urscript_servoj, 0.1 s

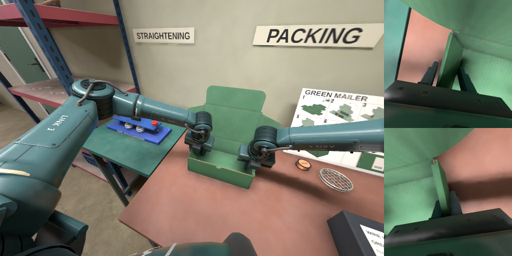R joints 107 23 -125 101 -100 58 -95, 503 -97 20, 33 -3 -94, -5 -100 1, 13. L joints 99 27 -113 98 -104 73 -108, 514 127 25, 29 14 -95, -1 -99 -15, 48. Torso joints 329. Base. Camera 109 26 453, 78 24 -58, 30 -95 0
servoj([1.8706, 0.3933, -2.1752, 1.7685, -1.7445, 1.0043, -1.6649]) # right
rq_move(225) # right
servoj([1.7225, 0.4710, -1.9705, 1.7026, -1.8095, 1.2688, -1.8772]) # left
rq_move(144) # left
set_torso([0.329])
set_base([0.000, 0.000, 0.0000])

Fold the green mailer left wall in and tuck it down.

servoj([1.8404, 0.3776, -2.2089, 1.7646, -1.8216, 0.9803, -1.6071]) # right
servoj([1.7249, 0.5223, -1.9726, 1.7424, -1.8576, 1.2261, -1.8614]) # left
rq_move(231) # left
set_torso([0.328])
set_base([0.000, 0.000, -0.0003])
